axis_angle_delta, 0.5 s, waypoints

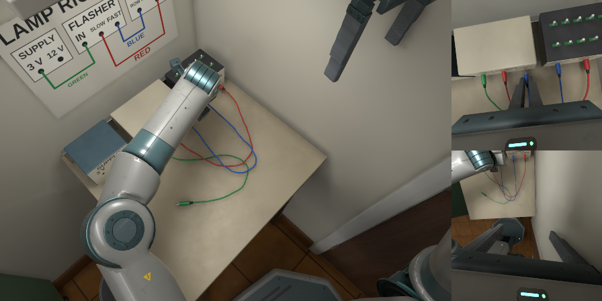R 458 -249 440, 0 0 -100, 0 -100 0, 128. L 742 -34 49, 32 7 -95, 20 -98 0, 11. Base. Camera 285 141 813, 37 -25 -90, -56 -83 1

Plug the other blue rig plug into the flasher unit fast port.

right position: 0.0 0.0 0.0; rotation: 0.45 -0.83 -0.33 0.1; gripper: 12.8
left position: 2.1 0.4 0.0; rotation: 0.75 0.66 -0.04 0.1; gripper: 0.0
base: 0.0 0.0 0.0
